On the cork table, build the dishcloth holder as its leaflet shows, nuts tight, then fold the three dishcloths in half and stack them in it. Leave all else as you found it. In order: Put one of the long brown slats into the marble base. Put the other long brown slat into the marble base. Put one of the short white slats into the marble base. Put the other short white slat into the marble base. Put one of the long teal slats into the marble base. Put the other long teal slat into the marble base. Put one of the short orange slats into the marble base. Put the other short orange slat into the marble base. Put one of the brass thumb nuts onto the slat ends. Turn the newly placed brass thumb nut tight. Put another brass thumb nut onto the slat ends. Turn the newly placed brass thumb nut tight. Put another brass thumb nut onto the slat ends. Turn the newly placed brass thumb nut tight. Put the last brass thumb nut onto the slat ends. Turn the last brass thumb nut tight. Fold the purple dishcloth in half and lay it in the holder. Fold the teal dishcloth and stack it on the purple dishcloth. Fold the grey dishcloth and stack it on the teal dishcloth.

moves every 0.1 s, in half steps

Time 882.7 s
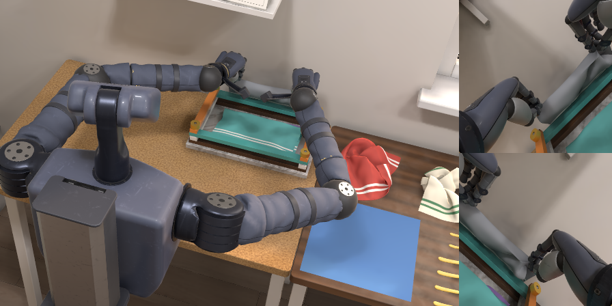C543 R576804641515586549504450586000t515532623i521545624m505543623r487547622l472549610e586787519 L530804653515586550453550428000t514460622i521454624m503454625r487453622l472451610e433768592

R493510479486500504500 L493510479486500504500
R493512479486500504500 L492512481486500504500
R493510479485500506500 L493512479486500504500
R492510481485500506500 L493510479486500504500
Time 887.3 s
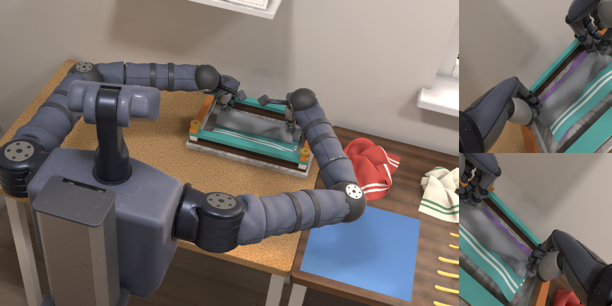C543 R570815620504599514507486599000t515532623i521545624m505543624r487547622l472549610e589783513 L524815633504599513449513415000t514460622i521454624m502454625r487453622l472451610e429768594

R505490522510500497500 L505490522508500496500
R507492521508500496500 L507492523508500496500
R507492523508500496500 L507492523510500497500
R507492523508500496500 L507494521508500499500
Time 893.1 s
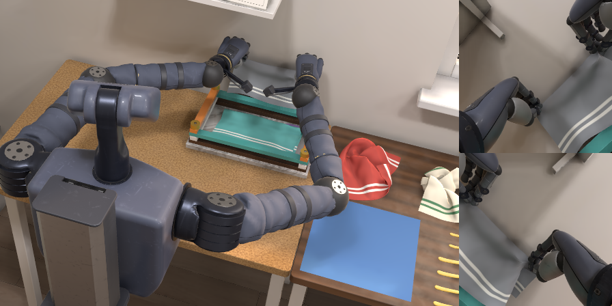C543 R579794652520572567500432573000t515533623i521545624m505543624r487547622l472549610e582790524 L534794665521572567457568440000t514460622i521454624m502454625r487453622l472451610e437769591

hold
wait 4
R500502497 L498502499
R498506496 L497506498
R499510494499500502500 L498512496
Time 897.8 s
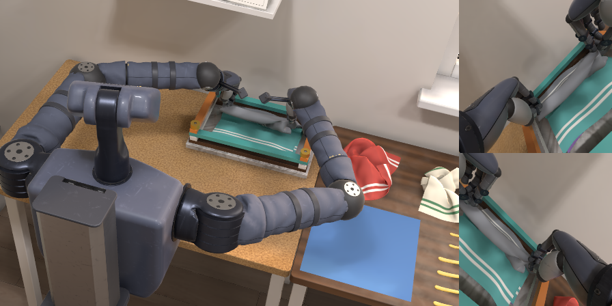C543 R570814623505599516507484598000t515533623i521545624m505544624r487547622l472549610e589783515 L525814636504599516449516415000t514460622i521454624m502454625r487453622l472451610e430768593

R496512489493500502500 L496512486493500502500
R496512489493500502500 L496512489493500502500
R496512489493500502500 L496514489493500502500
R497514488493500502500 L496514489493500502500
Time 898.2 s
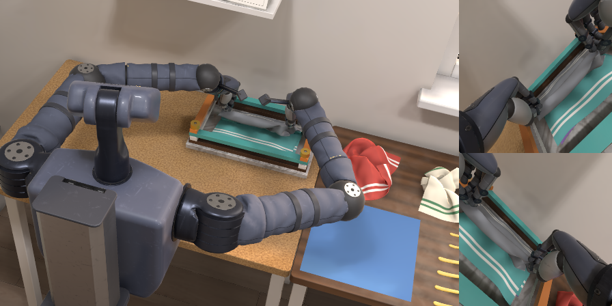C543 R570817620503599511507489599000t515533622i521545624m505544624r487547622l472549610e589783514 L524817633503599511449511415000t514460622i521454624m502454625r487453622l472451610e430769593

R497514488493500502500 L496514489493500502500
R496514489494500501500 L496514489493500502500
R496512489494500501500 L496514489
R496512489494500501500 L496512489496500502500
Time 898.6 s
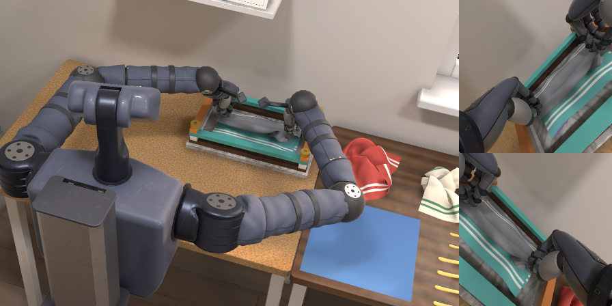C543 R569820618502600506508493599000t515533622i521545624m505544624r487547622l472549610e589784514 L523820631502600506449506414000t514460622i521454624m502454625r487453622l472451610e430771593

R496510492496500502500 L497510490496500502500
R498508493 L498508493496500502500
R498506496497500500500 L498506496
hold
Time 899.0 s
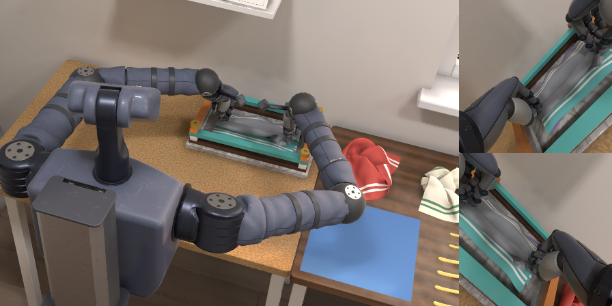C543 R568822616501600504508496600000t515533622i521545624m505544624r487547622l472549610e589784513 L523822629500600504449503414000t514460622i521454624m502454625r487453622l472451610e430772593

R500500500
hold
hold
R502496501503500500500 L502496501501500498500
R502492504 L502492504
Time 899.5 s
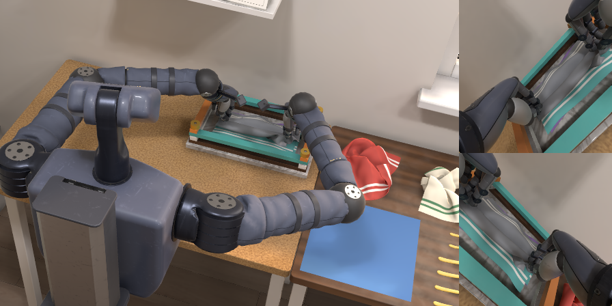C543 R568822616501600504508496600000t515533622i521545624m505544624r487547622l472549610e589784513 L523822629501600504449504414000t514460622i521454624m502454625r487453622l472451610e430772593

R501488508504500498500 L502488507504500498500
R501484511507500498500 L503484510507500498500e497484500
R503482512510500497500 L503482512510500497500
R504480514510500497500 L504480514510500497500
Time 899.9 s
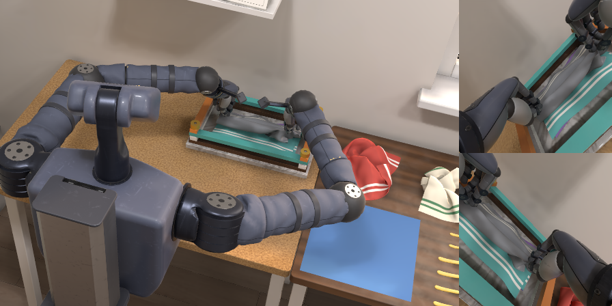C543 R569819619503600509507491599000t515533622i521545624m505544624r487547622l472549610e589783514 L524819632502600509449509414000t514460622i521454624m502454625r487453622l472451610e430769593

R506482515510498497500 L506482515508500496500
R506484518510498497500 L505482519509500495500
R505486519508500496500 L505486519511500496500
R504484521510500497500 L505486519510500497500
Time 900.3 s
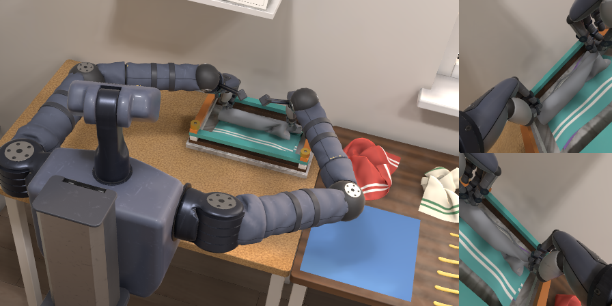C543 R570815623505599516506484598000t515533622i521545624m505544624r487547622l472549610e589783515 L525815636505599516449516415000t514460622i521454624m502454625r487453622l472451610e430768593

R507486521510500497500 L507488521510500497500
R508490519511502496500 L507488521510500497500
R507490521511500496500 L507492521510500497500
R507492523510500497500 L505492522510500497500
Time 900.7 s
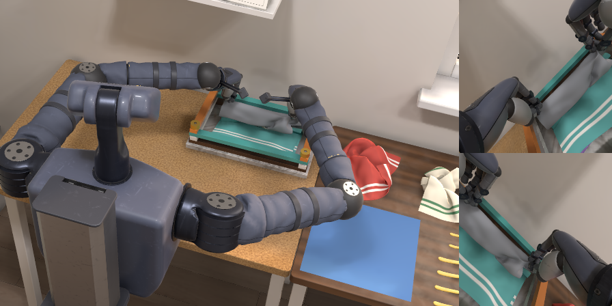C543 R572812628507597523506476597000t515533622i521545624m505544624r487547622l472549610e588784516 L527812640507597523450523417000t514460622i521454624m502454625r487453622l472451610e431768593

R507494523510500497500 L507494523511500496500
R505496522511500496500 L507496523511500496500
R508498522511500496500 L507498523511500496500
R507498523512500497500 L507498523511500496500
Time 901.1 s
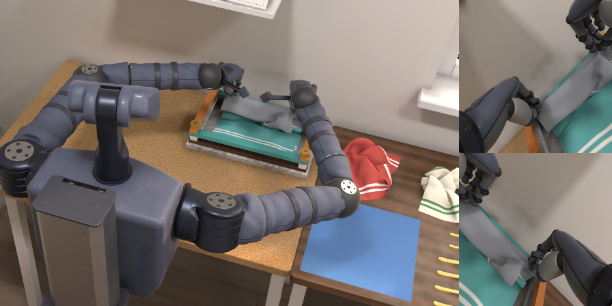C543 R574811633509595531506469595000t515533622i521545624m505544624r487547622l472549610e587785518 L528811646509595530450531419000t514460622i521454624m502454625r487453622l472451610e432769593

R507500523512500497500 L507500523511500496500
R507500523511500496500 L507500523512500497500
R507498523511500496500 L507500523512500497500
R507498523514500496500 L507498523512500494500e507498498
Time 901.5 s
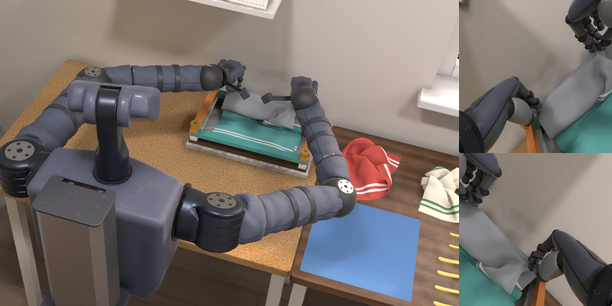C543 R575811639511592539504461592000t515533623i521545624m505544624r487547622l472549610e586786520 L530811652511592538451539422000t514460622i521454624m502454625r487453622l472451610e434771592

R507498523514500496500e496510502 L507498523512500494500e507502498
R507498523514500496500e493508509 L507496523514500496500
R507496523514502496500 L507498521514500496500
R507498521514502496500 L505496522514500496500
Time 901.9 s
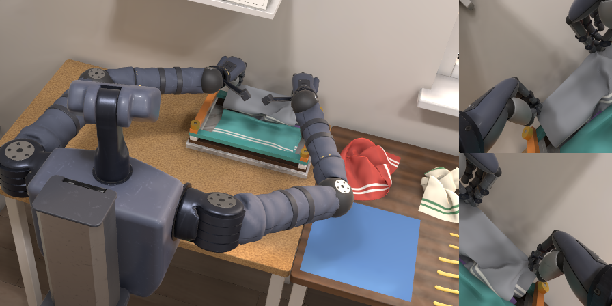C543 R577810644514587548503451587000t515533623i521545624m505543624r487547622l472549610e584789521 L532810657515587547453548426000t514460622i521454624m502454625r487453622l472451610e436771591

R507492521514500496500 L504494521514500496500
R506488518514500496500 L506490518514500496500
R504486514514500496500 L504486514515500497500
R503484510514500496500 L504482511517500495500
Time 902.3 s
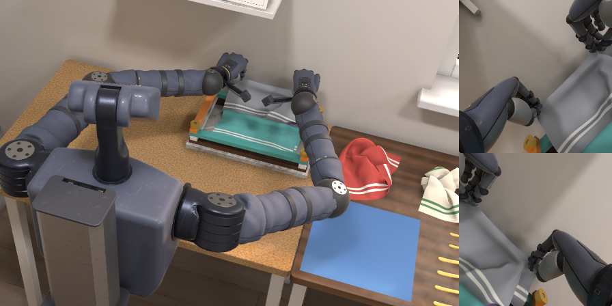C543 R578808649517581556502443582000t515533623i521545624m505543624r487547622l472549610e583791523 L533808662517581556454557432000t514460622i521454624m502454625r487453622l472451610e437773591

R503478510517500495500 L503478510515500494500
R501478508514500496500 L502476507514500496500
R501476506510500497500 L501476506510500497500
R500474503507500498500 L502474504
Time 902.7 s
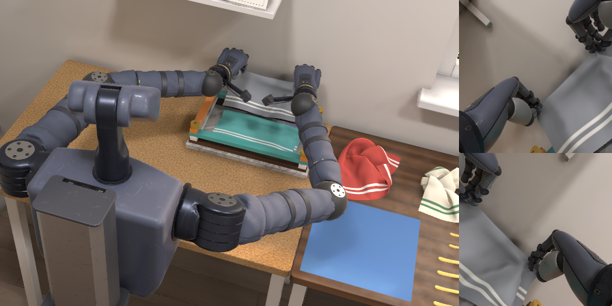C543 R579803651519575564500435576000t515533623i521545624m505543624r487547622l472549610e582793523 L534803664519575564456565438000t514460622i521454624m502454625r487453622l472451610e437773591

R500472503 L500472503504500498500
R502472501503500500500 L500472500
R500472500 L498474499
R498474499 L500474500503500500500e499482502
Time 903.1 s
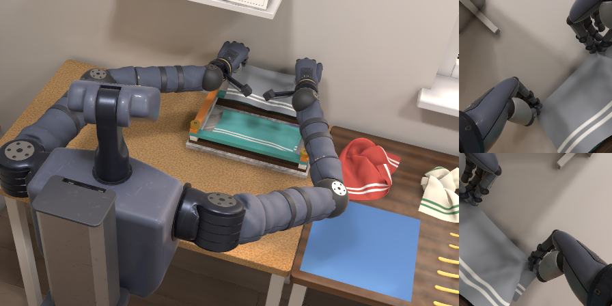C543 R579797651519573566500433574000t515533623i521545624m505543624r487547622l472549610e583791523 L534797664520573565456566439000t514460622i521454624m502454625r487453622l472451610e437771591

R500474497501500498500 L498474499
R500474497 L498474496
R498476496503500500500 L497476495
R496478492 L496478492
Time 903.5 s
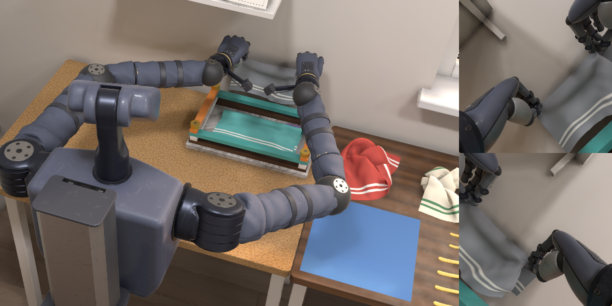C543 R579792651520572566499432574000t515533623i521545624m505543624r487547622l472549610e583788523 L533792663520573566456567440000t514460622i521454624m502454625r487453622l472451610e436767591

R496480486497500500500 L496480489
R495480483 L495482483497500500500
R494484482496500502500 L495486481494500501500
R493490479493500502500 L493488479493500502500
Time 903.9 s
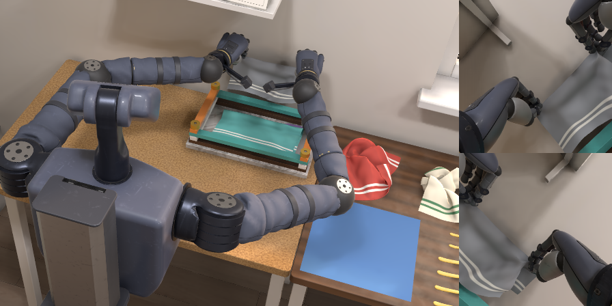C543 R578788647520574565500434575000t515533623i521545624m505543624r487547622l472549610e585786521 L533788660520574564456565438000t514460622i521454624m502454625r487453622l472451610e434765592

R493492477493500502500 L492490478495500503500
R491494475494500501500 L493492477496500502500e486482502
R491496475494500501500 L493496477494500501500
R493498477493500502500 L491498475493500502500
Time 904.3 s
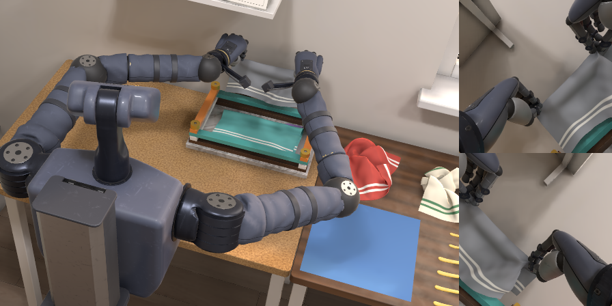C543 R576787642519577561500437578000t515533623i521545624m505543624r487547622l472549610e587785518 L531787655519577561455562436000t514460622i521454624m502454625r487453622l472451610e431762593

R493500477493500502500 L491500475492500504500
R491500475493500502500 L491502475493500502500
R491500475493498502500 L491502475493500502500
R491500475493500502500 L491500475493500502500
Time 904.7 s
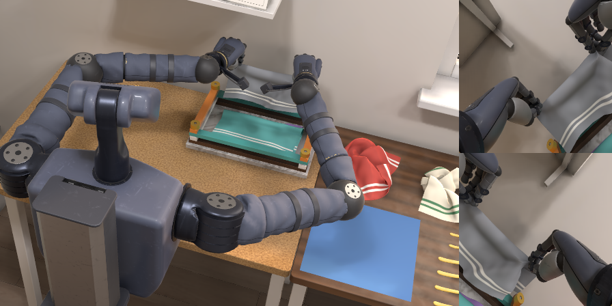C543 R574787636517580558501441581000t515533623i521545624m505543624r487547622l472549610e589783514 L529787649518580557454558433000t514460622i521454624m502454625r487453622l472451610e429761593

R493502477495500503500 L493500479493500502500
R494500482496500502500 L494500482
R496500486496500502500 L497500485496500502500
R497500490496500502500 L497500490
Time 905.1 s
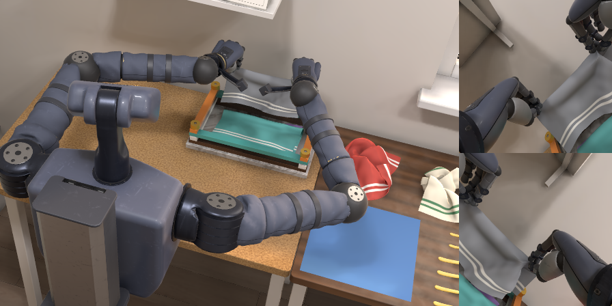C543 R573787632516582555502444583000t515533623i521545624m505543624r487547622l472549610e590782512 L528787645517583554454555430000t514460622i521454624m502454625r487453622l472451610e427760593

R499500494
L498500499
hold
hold
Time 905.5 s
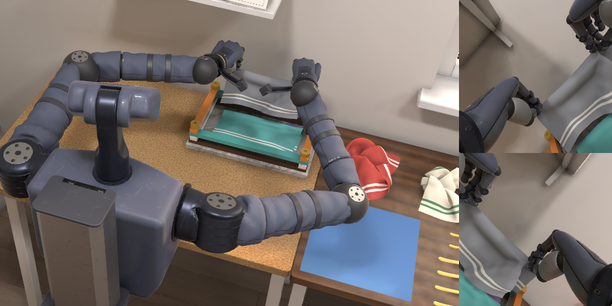C543 R573787631516583554503445584000t515533623i521545624m505543624r487547622l472549610e590782511 L528787644516583554453554430000t514460622i521454624m502454625r487453622l472451610e427760594

hold
hold
hold
hold
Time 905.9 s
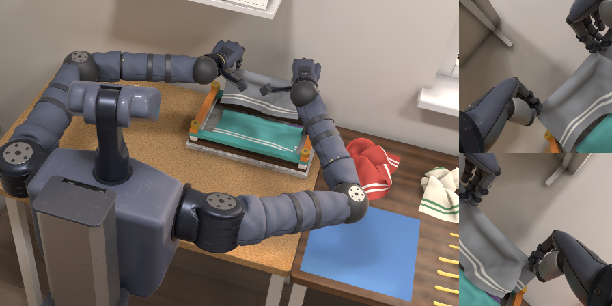C543 R573787631516583554503445584000t515533623i521545624m505543624r487547622l472549610e590782512 L528787644516583554453554430000t514460622i521454624m502454625r487453622l472451610e427760593

hold
hold
hold
hold
hold
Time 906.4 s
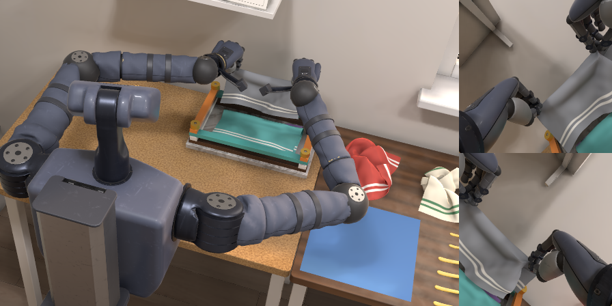C543 R573787631516583554502445584000t515533623i521545624m505543624r487547622l472549610e590782512 L528787644516583554453554430000t514460622i521454624m502454625r487453622l472451610e427760593

R499500502 L500502500
R500502503 L500504503
R502506507 L502506507
R503508510501500498500 L503508510
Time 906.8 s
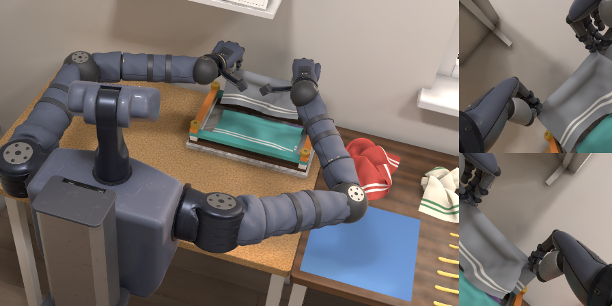C543 R573788632516583554502445584000t515533623i521545624m505543624r487547622l472549610e590782512 L528788645516583554454554430000t514460622i521454624m502454625r487453622l472451610e427760593

R503510510 L503510510
R504512511 L503512510
R503512512 L504512511501500498500e508502499
R503512512 L503512512
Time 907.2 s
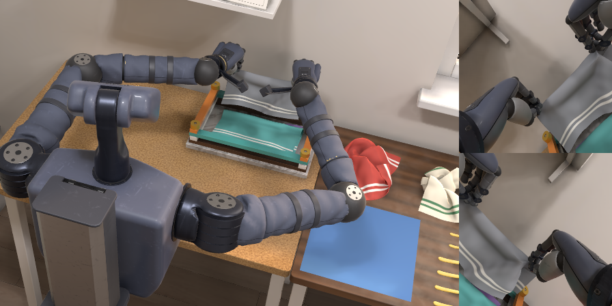C543 R574790635516582554502445583000t515533623i521545624m505543624r487547622l472549610e589783514 L529791647517583554454555430000t514460622i521454624m502454625r487453622l472451610e429761593

R503512510503500500500 L501510511
R501514508 L501514508
R502514507 L502514507
R502512507 L502514507
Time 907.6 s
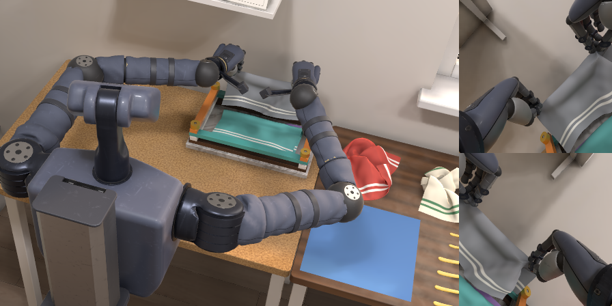C543 R574793637516582555502444583000t515533623i521545624m505543624r487547622l472549610e588785515 L529794650517583554454555430000t514460622i521454624m502454625r487453622l472451610e429763593

R501512506 L501514506
R500514503498500499500 L500514503
R500514500 L500514500
R500514500497500500500 L501512498499500502500
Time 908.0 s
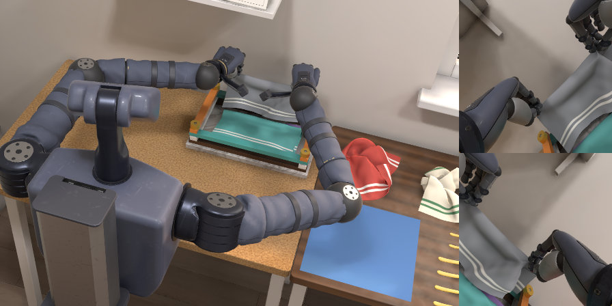C543 R575796638517582555502444583000t515533623i521545624m505543624r487547622l472549610e588786515 L529797651517583554454555430000t514460622i521454624m502454625r487453622l472451610e430765593

R500512497 L500510497
R497510495499500502500 L498510496497500500500
R496508492496500502500 L496510492494500501500
R497506490493500502500 L496508489493500502500
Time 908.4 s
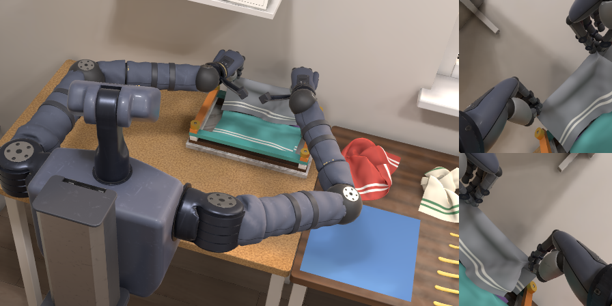C543 R574799637516584553502446584000t515533623i521545624m505543624r487547622l472549610e588786515 L529799649516584552453553429000t514460622i521454624m502454625r487453622l472451610e430766593

R497504488493500502500 L496506489493500502500
R496504486493500502500 L496504489493500502500
R496504486493500502500 L496502486493500502500
R496504486490500503500 L494502485493500502500
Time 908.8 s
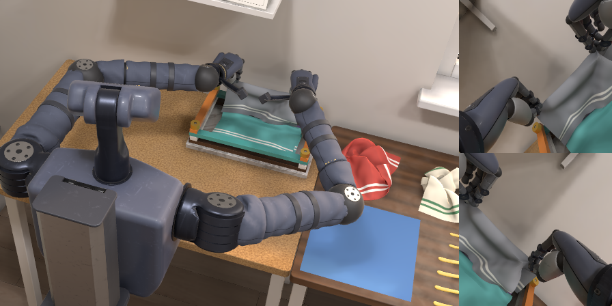C543 R573800634514586548503451587000t515533622i521545624m505543624r487547622l472549610e589785513 L528801647515587547452548426000t514460622i521454624m502454625r487453622l472451610e429766594

R496504486490500503500 L494504485492500504500
R496504486493500502500 L496504486492500504500
R496504486493500502500 L496504486492500501500e497488500
R496506486493500502500 L496506486492500501500e497490500
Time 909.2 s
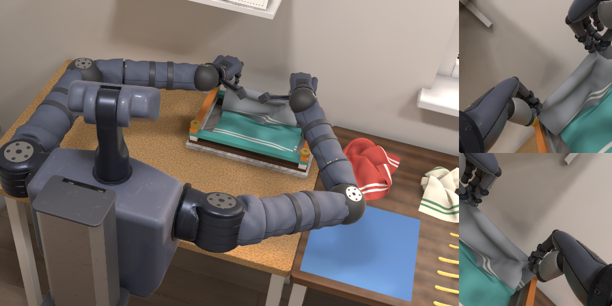C543 R573802630513590543504457590000t515533622i521545624m505544624r487547622l472549610e590784513 L527802643513590542452543424000t514460622i521454624m502454625r487453622l472451610e428765594

R494508488492500504500 L494506488492500504500e497498500
R494508488490500503500 L496508489492500504500
R497508488490500503500 L497510488490500503500
R497510488490500503500 L497510488490500503500
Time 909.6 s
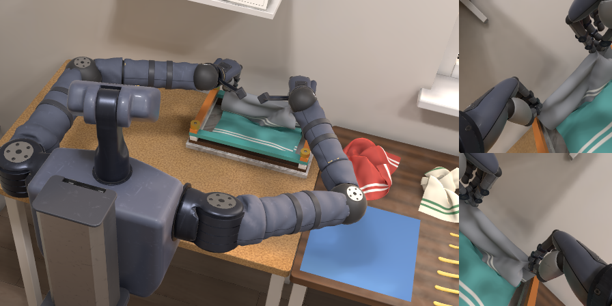C543 R572804628511592537505463593000t515533622i521545624m505544624r487547622l472549610e590783512 L526804640511593536451537421000t514460622i521454624m502454625r487453622l472451610e428765594

R496510489493500502500 L496510489493500502500
R496508492493500502500 L496508492493500502500
R498506493 L498506493
R498504496497500500500 L498504496497500500500
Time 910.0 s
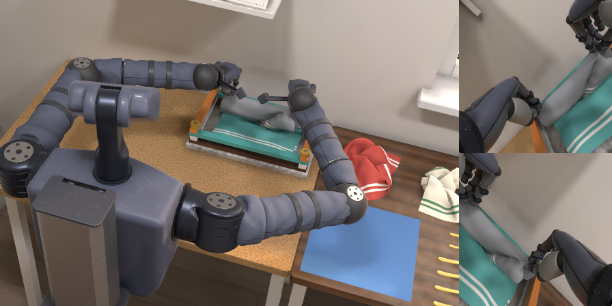C543 R571805625510594532506467594000t515533622i521545624m505544624r487547622l472549610e590783512 L526806638510594531450532419000t514460622i521454624m502454625r487453622l472451610e428765594

hold
hold
hold
R498500499499500502500 L500502497499500502500
R498502496496500502500 L498504496
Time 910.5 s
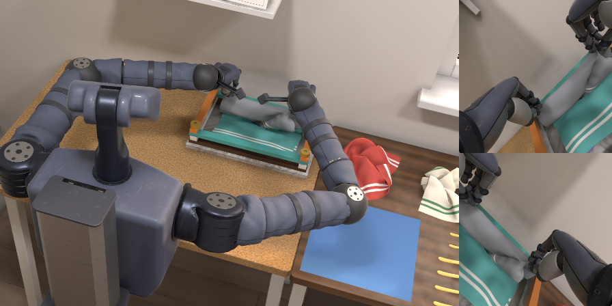C543 R571806625509595531506468595000t515533622i521545624m505544624r487547622l472549610e590783512 L526806638510595530450531419000t514460622i521454624m502454625r487453622l472451610e428765594

R498506493496500502500 L499506494496500502500
R496510492494500501500 L498508493493500502500
R497512490493500502500 L497510490493500502500
R497512490492500504500 L496512489492500504500
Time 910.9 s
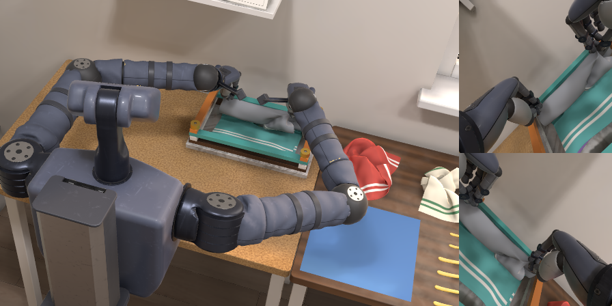C543 R570808623508596527506472596000t515533622i521545624m505544624r487547622l472549610e590783512 L525808636508596527450527418000t514460622i521454624m502454625r487453622l472451610e428766594

R496514489490500503500 L496514489492500504500
R496512489490500503500 L496514489490500503500
R496512489490500503500 L496514489490500503500
R496514489490500503500 L496512489492500504500
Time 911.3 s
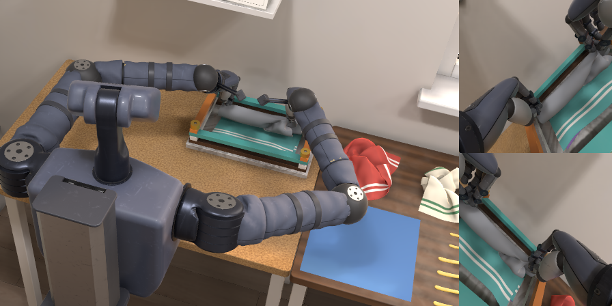C543 R569811621506598520507479598000t515533622i521545624m505544624r487547622l472549610e590783512 L524811633506598520449520416000t514460622i521454624m502454625r487453622l472451610e428767594

R496514489493500502500 L497514488493500502500
R496514489493500502500 L497514490494500501500
R496514489493500502500 L496514489493500502500
R497514490493500502500 L496514489495500503500
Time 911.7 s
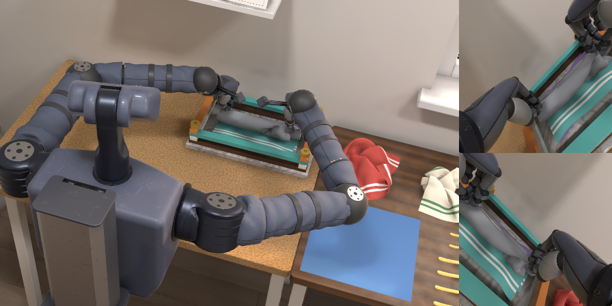C543 R569814618504599515507485599000t515533622i521545624m505544624r487547622l472549610e590783511 L524814631504599515449515415000t514460622i521454624m502454625r487453622l472451610e428768594

R499514489 L496514489496500502500e500496500
R497514488496500502500 L496514489494500501500e502500501
R496514489493500502500 L497512490493500502500e499506502
R496512492493500502500 L497514490493500502500e500508500
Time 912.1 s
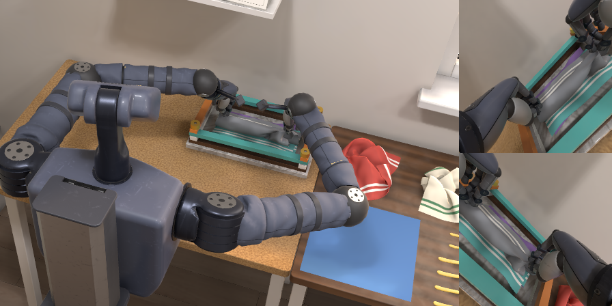C543 R568817615503599511507489599000t515533622i521545624m505544624r487547622l472549610e590783511 L523817628503599511449511415000t514460622i521454624m502454625r487453622l472451610e428769594

R496514492493500502500 L497516490493500502500e500506500
R497516490493500502500 L497516490493500502500
R497514490493500502500 L496514492493500502500
R497514490494500501500 L496514492
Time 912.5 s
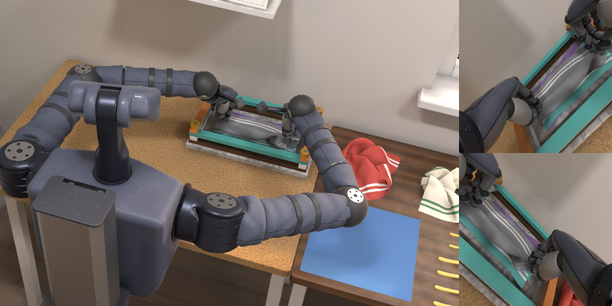C543 R567821613501600506507494600000t515533622i521545624m505544624r487547622l472549610e590784511 L522821626501600506449505414000t514460621i521454624m502454625r487453622l472451610e428770594

R498514493494500501500 L496514492496500502500
R498512493496500502500 L496512492494500501500
R499510494496500502500 L499508494496500502500
R498506496 L500506497
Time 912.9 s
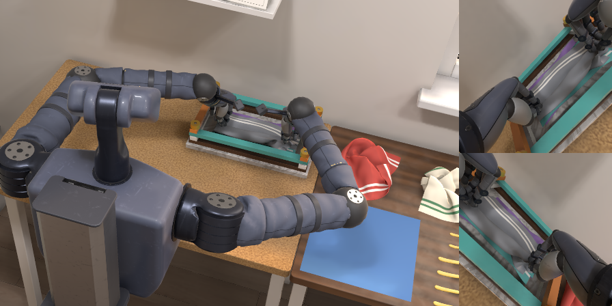C543 R567823612500600502507498600000t515533622i521545624m505544624r487547622l472549610e590785510 L522824625500600502449502414000t514459621i521454624m502454625r487453622l472451610e428772594

L500504497499500502500
hold
R500500500
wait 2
R502496501 L500496503501500498500
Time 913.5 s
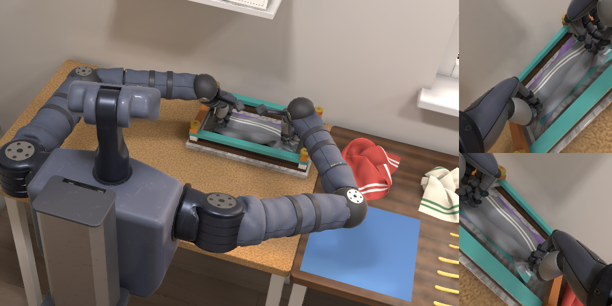C543 R567824612500600502507498600000t515533622i521545624m505544624r487547622l472549610e590785510 L522824624500600502449501414000t514459621i521454624m502454625r487453622l472451610e428772594

R502494504503500500500 L501492506
R501490508504500498500 L501488508504500498500
R504486511504500498500 L503486512506500499500
R504482514507500498500 L503484515507500498500
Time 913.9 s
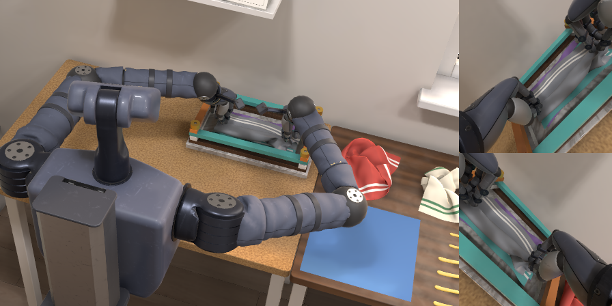C543 R567822613501600504507496600000t515533622i521545624m505544624r487547622l472549610e590784511 L522822626501600504449504414000t514459621i521454624m502454625r487453622l472451610e428771594

R505480517507500498500 L505482517505500497500
R505480517507500498500 L505480517507500498500
R506482518507500498500 L505480517507500498500
R506484518508500496500 L505484517508500496500
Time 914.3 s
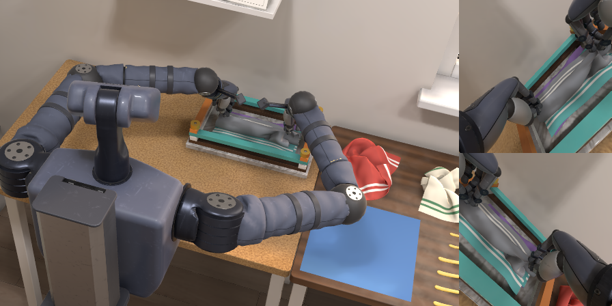C543 R569818617503600509507491599000t515533622i521545624m505544624r487547622l472549610e590784512 L523818630503600509449509415000t514459621i521454624m502454625r487453622l472451610e429770594

R505484519510500497500 L505484519508500496500
R507486521510500497500 L505486522507500498500
R507488521510500497500 L507488521510500497500
R507490521507500498500 L507490521510500497500
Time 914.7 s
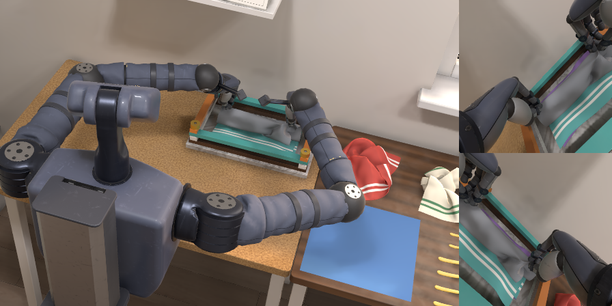C543 R570815622505599516507484598000t515533622i521545624m505544624r487547622l472549610e589784514 L525815635505599516449516415000t514460622i521454624m502454625r487453622l472451610e429769593

R505490522508500496500 L507490521508500496500e501492498
R505490522510500497500 L507490521508500496500
R507490521510500497500 L507490521510500497500
R508492522510500497500 L508492522510500497500
